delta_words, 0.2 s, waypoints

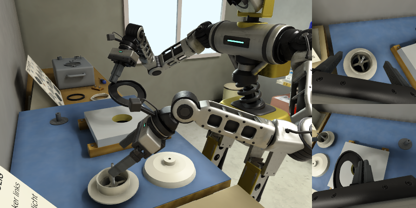R -160 249 864, -37 79 -49, -80 0 59, 3. L -87 342 498, -74 67 5, 7 0 100, 110. Base. Camera 457, 0 37 93, 100 -1 0

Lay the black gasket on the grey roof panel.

R right 4 down 23 near 20 ccw 2 close 2 L right 0 tipaway 0 B500500500
